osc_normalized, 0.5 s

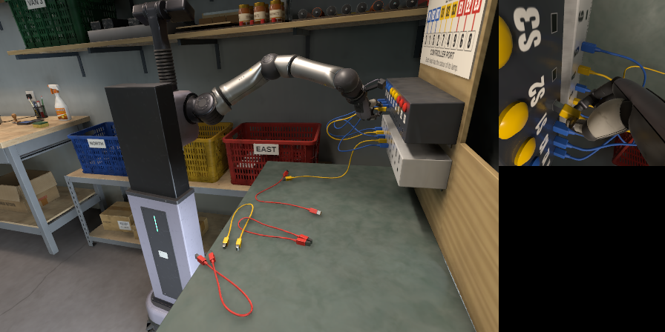R 212 -752 292, 85 -52 -9, -5 9 -99, 2, tips 13 29 104, 14 50 105, 5 38 52, -8 36 47. Base. Camera -842 -785 521, 82 42 -39, 43 -90 -7

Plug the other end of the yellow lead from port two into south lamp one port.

[-0.056, -0.011, 0.001, 0.003, 0.001, 0.042, 1.00, 0.007, 0.002, -0.004, 0.000, 0.000, 0.000, 0.000, 0.000, 0.000, 0.000, 0.000, 0.000, 0.000, 0.000, 0.000]
